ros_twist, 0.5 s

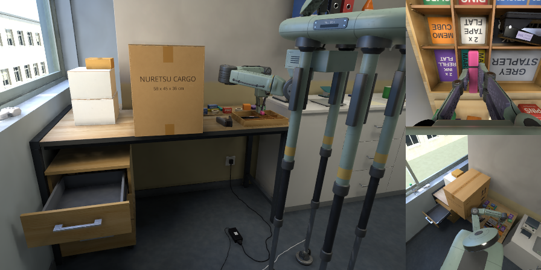R 624 -185 808, 0 0 -100, 30 95 0, 18. Base. Camera -552 1018 1194, 79 -51 -33, -53 -85 2

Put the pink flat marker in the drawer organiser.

twist: {linear: {x: 0.001, y: 0.000, z: -0.057}, angular: {x: 0.00, y: 0.00, z: 0.00}}
gripper: {position: 0.031}
cmd_vel: {linear: {x: 0.000, y: 0.000}, angular: {z: 0.000}}
